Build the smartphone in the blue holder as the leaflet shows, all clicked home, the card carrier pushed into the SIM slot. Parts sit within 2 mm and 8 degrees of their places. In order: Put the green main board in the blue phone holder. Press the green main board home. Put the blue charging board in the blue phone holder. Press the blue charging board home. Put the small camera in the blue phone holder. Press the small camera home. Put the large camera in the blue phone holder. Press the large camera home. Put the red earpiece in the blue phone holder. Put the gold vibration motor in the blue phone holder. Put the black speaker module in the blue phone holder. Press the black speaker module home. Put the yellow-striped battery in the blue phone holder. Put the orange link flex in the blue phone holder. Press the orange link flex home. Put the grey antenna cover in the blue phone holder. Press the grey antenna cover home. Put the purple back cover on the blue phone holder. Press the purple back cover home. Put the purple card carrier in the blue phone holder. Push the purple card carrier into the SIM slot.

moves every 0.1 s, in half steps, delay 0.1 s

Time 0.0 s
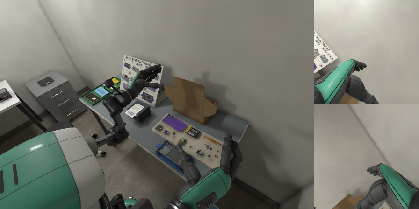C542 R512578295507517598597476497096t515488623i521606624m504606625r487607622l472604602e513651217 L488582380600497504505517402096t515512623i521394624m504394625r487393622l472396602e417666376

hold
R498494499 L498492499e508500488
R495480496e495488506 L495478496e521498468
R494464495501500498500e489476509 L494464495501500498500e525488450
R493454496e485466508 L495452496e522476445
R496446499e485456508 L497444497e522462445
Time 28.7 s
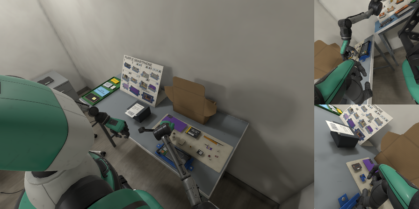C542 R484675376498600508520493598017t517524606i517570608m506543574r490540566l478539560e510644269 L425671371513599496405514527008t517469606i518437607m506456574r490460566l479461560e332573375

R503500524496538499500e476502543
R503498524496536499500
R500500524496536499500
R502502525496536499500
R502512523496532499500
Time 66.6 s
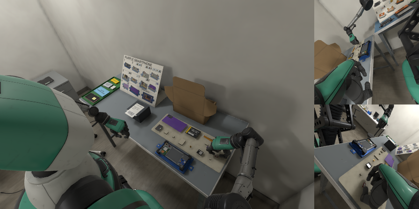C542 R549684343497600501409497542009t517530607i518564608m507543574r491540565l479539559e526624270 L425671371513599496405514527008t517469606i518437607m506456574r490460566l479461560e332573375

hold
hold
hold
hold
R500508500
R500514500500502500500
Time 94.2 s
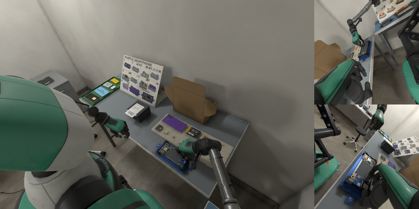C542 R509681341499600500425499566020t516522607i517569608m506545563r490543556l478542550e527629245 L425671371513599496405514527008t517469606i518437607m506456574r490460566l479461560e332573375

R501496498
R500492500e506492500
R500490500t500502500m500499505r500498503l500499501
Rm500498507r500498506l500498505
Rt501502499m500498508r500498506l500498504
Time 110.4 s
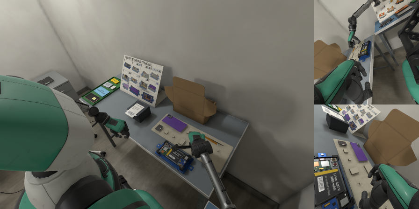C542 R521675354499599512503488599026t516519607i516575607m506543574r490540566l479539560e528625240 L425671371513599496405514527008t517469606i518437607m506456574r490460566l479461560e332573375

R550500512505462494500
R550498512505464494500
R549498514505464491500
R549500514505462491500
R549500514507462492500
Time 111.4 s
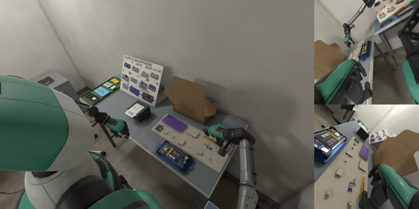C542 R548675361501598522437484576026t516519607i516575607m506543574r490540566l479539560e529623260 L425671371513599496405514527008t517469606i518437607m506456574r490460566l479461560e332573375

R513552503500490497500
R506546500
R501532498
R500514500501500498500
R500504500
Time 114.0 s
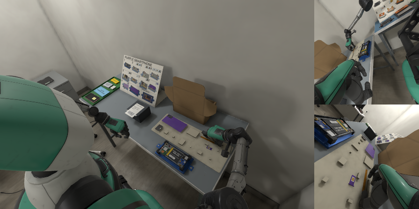C542 R549686366501597523429485568025t517519607i516575607m506543574r490540566l479539560e525625273 L425671371513599496405514527008t517469606i518437607m506456574r490460566l479461560e332573375

R500482500
R500486500
R500492500
hold
hold
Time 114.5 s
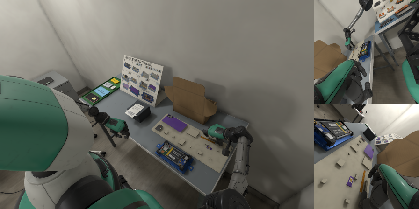C542 R549683366501597523429484568027t517518607i516575607m506543574r490540566l479539560e525624272 L425671371513599496405514527008t517469606i518437607m506456574r490460566l479461560e332573375

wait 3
R499488502499510502500t500506500i500495500
R496478502497522503500t501512500i501489500
R493482502497530503500i502488500
R493492502497534503500t501507500i501495500
R493496505496534505500i500497500
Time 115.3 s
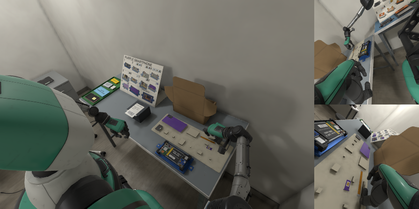C542 R548680366503598522439484578012t517527607i517566608m506543574r490540566l479539560e527624266 L425671371513599496405514527008t517469606i518437607m506456574r490460566l479461560e332573375

R493498505496536505500t499495500
R493498505496536505500t499497498i501494498m500500498r500500498l500500499e510490474
R495500503496536505500t500501499i500499500m499500500r500499500l500499500
R493498505497536503500t500502499i500499499r500499500
R492498503497536503500t501505499i501497499m500500498r500500498l500500498
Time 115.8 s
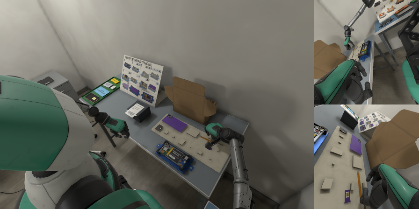C542 R547680367505599516469486594009t517528606i518560607m506543573r490540565l478539559e529623259 L425671371513599496405514527008t517469606i518437607m506456574r490460566l479461560e332573375

R493498505496536505500t500502501i499501501m500500501r500501500l501500500
R493500505496534505500t500502500i500499500m501500500l501500500
R493500505496534505500t500500501i499503501m500500502l500500501
R495500503496536505500r500500501
R493500505496536505500
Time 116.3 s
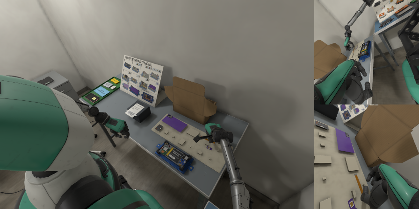C542 R545680368505599512501488599005t517532606i518561607m506543574r490540566l479539559e530622257 L425671371513599496405514527008t517469606i518437607m506456574r490460566l479461560e332573375

R493500505496536505500
R493498505497536503500e496504510
R493500505497536503500
R495500503496536505500
R493504505496536505500
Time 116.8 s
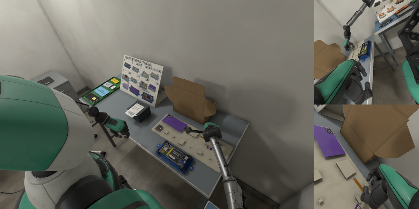C542 R543680369505600507534492594007t518531606i518563608m506543575r490540566l478539559e529623259 L425671371513599496405514527008t517469606i518437607m506456574r490460566l479461560e332573375

R493508505497536503500
R495514503497534503500
R497520503497522503500
R499522502
R498516499
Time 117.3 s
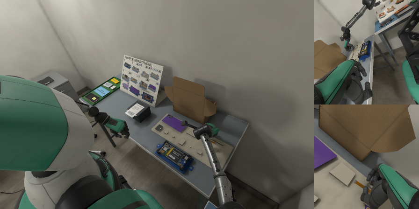C542 R542683370502600503560496580007t518531606i518563608m506543575r490540566l478539559e526627264 L425671371513599496405514527008t517469606i518437607m506456574r490460566l479461560e332573375

hold
R500500500
hold
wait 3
R500506500
R500514500
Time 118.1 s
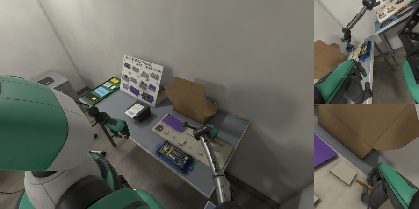C542 R542685370502600503561496579007t518531606i518563608m506543575r490540566l478539559e525628264 L425671371513599496405514527008t517469606i518437607m506456574r490460566l479461560e332573375

R498516499
R498510499
R500506500
hold
hold
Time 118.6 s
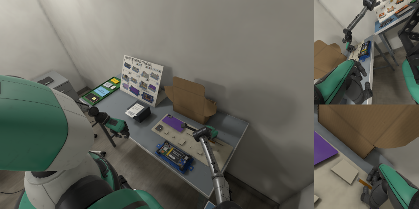C542 R542688370502600503561496579007t517531606i518563608m506543575r490540566l478539559e525629264 L425671371513599496405514527008t517469606i518437607m506456574r490460566l479461560e332573375

hold
Rt500505500i500495500
R500502500497502500500
hold
Ri500495500
Rt500498500i500499500
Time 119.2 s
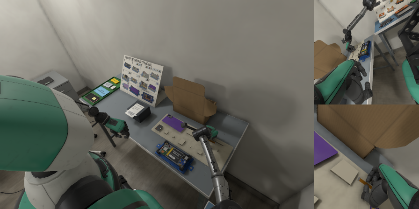C542 R542688370502600502561497579001t517535606i518559608m506543575r490540566l478539559e525629265 L425671371513599496405514527008t517469606i518437607m506456574r490460566l479461560e332573375

R500504497t501500498i501497498m500500498r500500498l501500498
Rm500500497r500500497
R500494497t500502499i500497499m500500497l501500497
R498478499m500500497r500500497
R500456500t499501500i500498500m500500497l500501498
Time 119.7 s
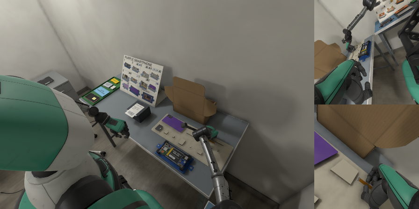C542 R542687370502600502561497579001t518534606i519558607m506543572r490540564l479539557e525629265 L425671371513599496405514527008t517469606i518437607m506456574r490460566l479461560e332573375

R496440499r500501498
R478438489500498500500
R449450474t500502499e514486475
R427466463500498500500e511494469
R412484458e502504470
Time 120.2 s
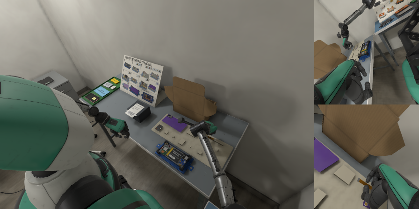C542 R536674367502600502561497579001t517534606i518557608m506543569r490541561l479540555e528625261 L425671371513599496405514527008t517469606i518437607m506456574r490460566l479461560e332573375

R406498456499498502500
R405502454499496502500
R407502454
R407500454500498500500r500500501
R409502455499496502500l500500501e491516492
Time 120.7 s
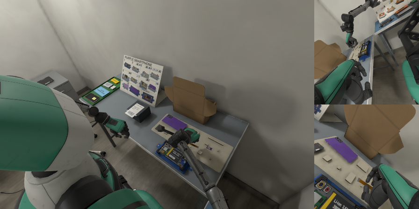C542 R512672356502600503559497581001t517534606i518557608m506543569r490541561l479540555e527628254 L425671371513599496405514527008t517469606i518437607m506456574r490460566l479461560e332573375

R412502458499496502500e491514498
R428512467e490516499
R453530478
R476538487
R491532495
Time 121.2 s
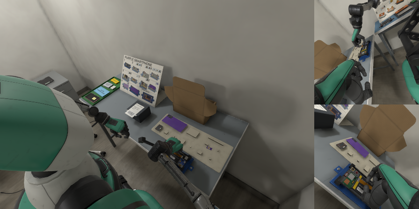C542 R492676346502600503557497582001t517534606i518557608m506543569r490541562l479540556e524633253 L425671371513599496405514527008t517469606i518437607m506456574r490460566l479461560e332573375

R498520499
R502508501
R500502500
hold
R500500500
hold
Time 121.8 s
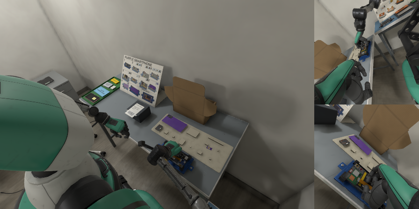C542 R491681345502600502557497582001t517534606i518557608m506543569r490541562l479540556e523635252 L425671371513599496405514527008t517469606i518437607m506456574r490460566l479461560e332573375

R500500500
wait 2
R500502500497508497500
R500506503497516495500
R499506504495520493500
R500506503495518493500
R499502502495510496500
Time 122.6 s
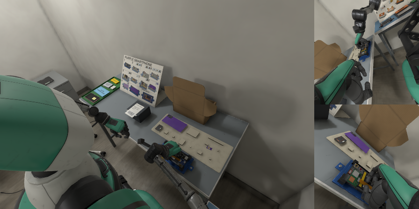C542 R491682346505600499566497575001t517534606i518557608m506543569r490541562l479540556e520637256 L425671371513599496405514527008t517469606i518437607m506456574r490460566l479461560e332573375

R500500500
hold
hold
Rt500501500
Rt499500500i500499500
Rt500499500i500501500
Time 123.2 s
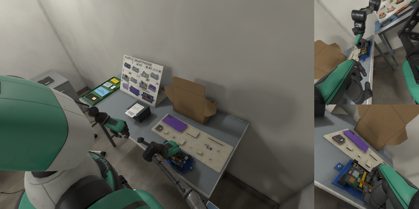C542 R491682346507600498568497573001t517534606i518557608m506543569r490541562l479540556e519638258 L425671371513599496405514527008t517469606i518437607m506456574r490460566l479461560e332573375

Rt500498500i500502500
R500500500t501497500i500504500
Ri499505500m500500502r500500502l500500502
hold
Rm500500504
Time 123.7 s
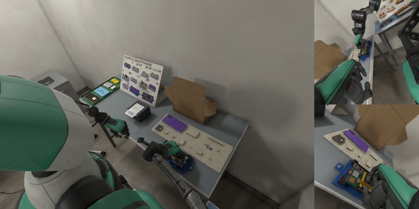C542 R491682346507600498568497573006t517531606i518561608m506543569r491541563l479540557e519638258 L425671371513599496405514527008t517469606i518437607m506456574r490460566l479461560e332573375

Rm500500502r500500502l500500501
Rm500500502
Rm500501502
Rr500499501l500499501
hold
R500498500l501499501
R500496500
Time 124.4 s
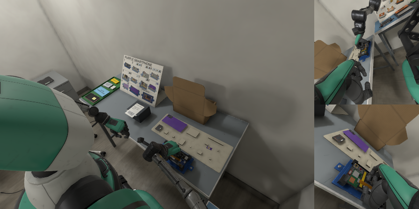C542 R491682346507600498568497573008t517531606i518563608m506544574r491540566l478539559e519638258 L425671371513599496405514527008t517469606i518437607m506456574r490460566l479461560e332573375

R500492500
R500490500
R500492500
hold
hold
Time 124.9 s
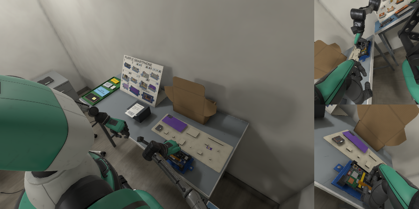C542 R491680346507600498568497573008t517531606i518563608m506544574r491540566l479539560e520638258 L425671371513599496405514527008t517469606i518437607m506456574r490460566l479461560e332573375

hold
R504500495500500503500t500505500i501495500
R508500491500498506500
R509502489501496508500i501495500
R509502489501496508500i500495500
R509502489501496508500t500501500i500495500
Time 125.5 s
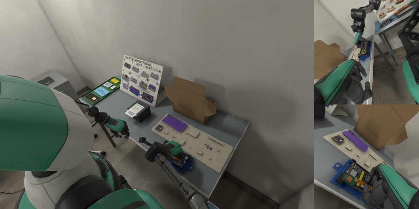C542 R492681344502600498567500574000t517536606i519558608m506544574r491540566l479539560e521637255 L425671371513599496405514527008t517469606i518437607m506456574r490460566l479461560e332573375

R508502491500496506500t500501500i500495499
R505504494499498504500t500502500i501495499
R501506498t500503500
R500506500t500504500i500498500
R500504500t500504500
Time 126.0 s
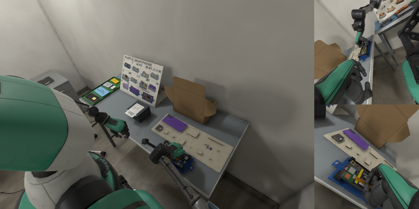C542 R494682343498600498565503576000t517538606i519551607m506544574r491540566l479539560e522636251 L425671371513599496405514527008t517469606i518437607m506456574r490460566l479461560e332573375

Rt500504500
Rt500502498i500498499m500500499r499500499l500500499
Rt502510493i502490494m500500498r499500498l500501498
Rt503517487i504484488m500500497r500500497l500500497
Rt504521485i505481485m500500497r500500497l501500497
Rm500500497r500500497l501501497
Rm500500497r500500497l501501498
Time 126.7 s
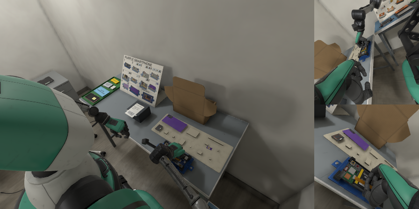C542 R494682343498600498565503576000t517541606i519550607m507544571r490540563l479539556e522636251 L425671371513599496405514527008t517469606i518437607m506456574r490460566l479461560e332573375

R498504499500506500500m500500497r500500497l500500498e502500504
R500504500500510500500m500500497r500500497l500500498
R501502498500512500500t503520486i504482486m500500497r500501497l500500498
R501502498500512500500t502515490i503487490m500500497r500501497l500501498
R500504500498508499500t502510493i503491493m500500497r500501497l500501498
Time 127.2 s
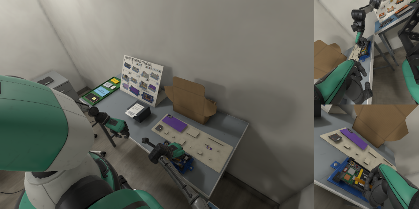C542 R494682343498600499570503572000t517541606i519550607m507544566r490540559l479540553e522636252 L425671371513599496405514527008t517469606i518437607m506456574r490460566l479461560e332573375

Rt501505496i501495497m500500497l500501498
Rt500500499i501500500m500500497r500501497l500501498
Rt500500499i500501500m500501498r499502499l500501499
Rt500500499m500500502r499502502l500500502
Rm500500504r500500504l501499503
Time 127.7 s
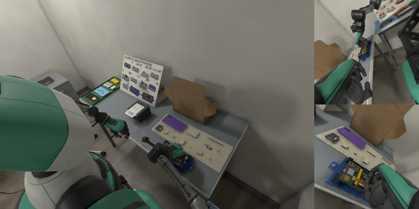C542 R494682343498600498572503569000t517539605i520551606m507545562r490542555l478542550e521637253 L425671371513599496405514527008t517469606i518437607m506456574r490460566l479461560e332573375

R500502500500502500500t500501500m500499504l501499503
R500500500500506500500m500500503r500499502l501499502
R500500500500510500500r500500502
R500502500500512500500m500500502l500500501
R500502500500512500500
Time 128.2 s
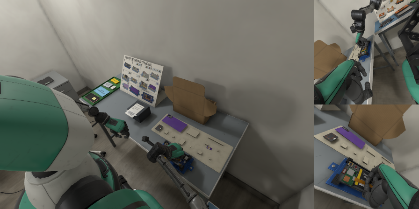C542 R494682343498600498575502566000t517539605i520551606m507544567r490541560l479540554e520638254 L425671371513599496405514527008t517469606i518437607m506456574r490460566l479461560e332573375

hold
Ri500500501
hold
hold
R500502500500506500500i500500501
R500502500500512500500
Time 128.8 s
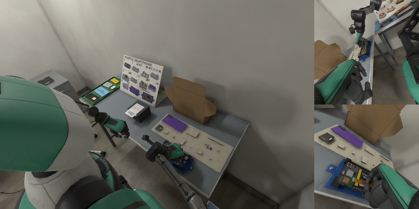C542 R494682343498600499579502562000t517539605i520551606m507544568r490542560l478540555e519639255 L425671371513599496405514527008t517469606i518437607m506456574r490460566l479461560e332573375

R500502500499514502500t501502499
R498502499499512502500
R498502499498508499500
R500502500i500499500
hold
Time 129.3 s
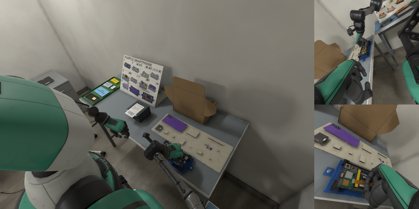C542 R493682343498600499584502554000t518539605i520551606m507544568r490542560l478540555e518640257 L425671371513599496405514527008t517469606i518437607m506456574r490460566l479461560e332573375

hold
R500502500500504500500
R500502500500510500500
R498502499500512500500
R498502499499512502500
R500502500499508502500i500500501
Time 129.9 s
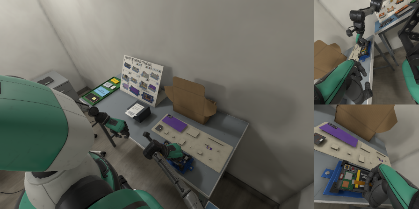C542 R493682343498600499587502549000t518539605i520550606m507544568r490542560l478540555e517641258 L425671371513599496405514527008t517469606i518437607m506456574r490460566l479461560e332573375

hold
hold
R500502500500506500500
R499502502500510500500e498500511
R499502502500512500500
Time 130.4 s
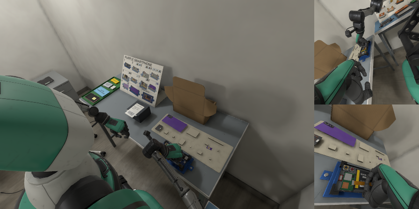C542 R493682343497600499590503543000t518539605i520550606m507544568r490542560l478540555e516642260 L425671371513599496405514527008t517469606i518437607m506456574r490460566l479461560e332573375

R502502501500512500500t500501499
hold
R500502500
hold
hold
R500502500498504499500
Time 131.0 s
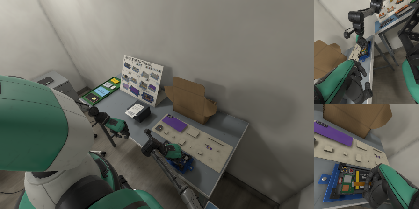C542 R493682343497600500593503537000t517538605i520550606m507544568r490542560l478540555e515643261 L425671371513599496405514527008t517469606i518437607m506456574r490460566l479461560e332573375

R500502500498510499500
R500502500500512500500
R500502500500512500500
hold
Rt500502500
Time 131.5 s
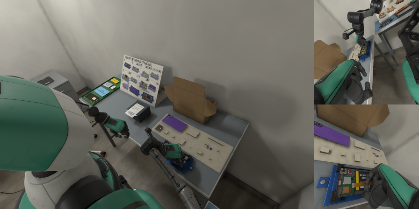C542 R493682343498600500595502530000t517538605i520550606m507544568r490542560l478540555e513644263 L425671371513599496405514527008t517469606i518437607m506456574r490460566l479461560e332573375

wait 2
R500506500
R500510500t501510495i501493496
R500514500t503518489i503486490m500500499r500500499
R498516499t504522485i504483486m500500497r500500498l500501498
R498518499t504521486r500501497
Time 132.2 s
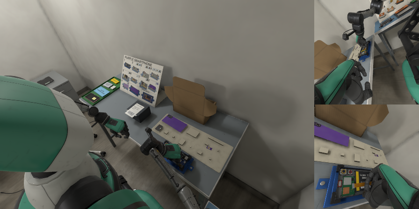C542 R493683343498600500596502529000t517540605i520550606m507544567r490542559l478541554e513644263 L425671371514599496405514527008t517469606i518437607m506456574r490460566l479461560e332573375

R500520497i504482487m500500497l500501498
Rm500501498r500501498l500500498
Rt504522487m500501498
Rt504522486l500500499
Rr499500499
R498516499t504521487
R500494500496498502500t502512493i502491493m500500502r500499502l501500501
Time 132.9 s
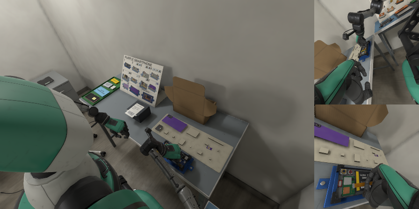C542 R493683343498600501596501529000t517540605i520550606m507545563r490543556l478541551e513644263 L425671371514599496405514527008t517469606i518437607m506456574r490460566l479461560e332573375

R499470504496494502500t500495500i499509500m499499507r500498506l501499503
R496458517500482500500t499482502i497522501m500499506r500499506l501497506
R489464528502468501500t499479502i497522502m500499508r500499504l501498507
R487482531502462501500t500485502r500500502e518478510
R488494532501460498500t500494499r500500502
